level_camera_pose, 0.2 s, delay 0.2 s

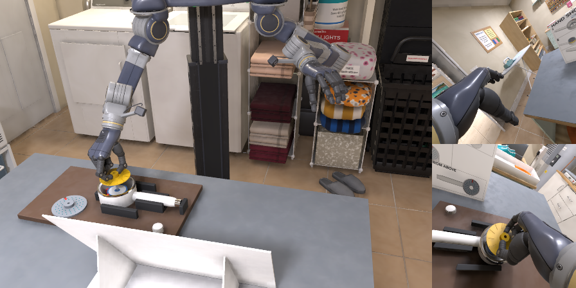R -308 627 917, 17 98 -12, -55 -1 -84, 8, tips 18 30 106, 18 63 108, 6 44 63, -10 42 56, -22 42 51. L 293 476 1040, 17 82 -55, -25 57 78, 96, tips 15 12 123, 21 -106 124, 4 -106 125, -13 -107 122, -28 -104 102. Base. Camera 726, -2 50 87, 100 4 0
R423657479517598488445499416008t500500500i500500500m500500500r500500500l500500500 L573619510517582445475557578096t500500500i500500500m500500500r500500500l500500500 B500500500

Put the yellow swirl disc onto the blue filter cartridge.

R423659479516598488445499416000t500504498i501492496l501499501
